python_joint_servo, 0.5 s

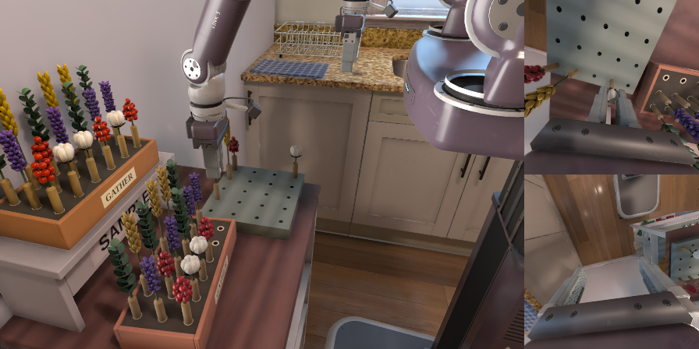R joints 27 2 37 123 0 18 -27, 285 -300 247, 0 0 -100, 0 100 0, 94. L joints -10 52 27 72 0 30 21, 502 110 110, -1 0 -100, -19 98 0, 19. Torso joints 914. Base. Camera 196 694 511, 27 -80 -54, -95 -32 -1
right.servo_j([0.463, 0.033, 0.643, 2.147, 0.002, 0.319, -0.464])
right.gripper.move(0.094)
left.servo_j([-0.175, 0.900, 0.470, 1.261, 0.001, 0.519, 0.364])
left.gripper.move(0.019)
torso.move(0.914)
base.move(0.000, 0.000, 0.000)

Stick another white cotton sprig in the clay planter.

right.servo_j([0.463, 0.033, 0.643, 2.148, 0.002, 0.319, -0.465])
left.servo_j([-0.173, 0.815, 0.464, 1.313, 0.000, 0.557, 0.362])
left.gripper.move(0.018)
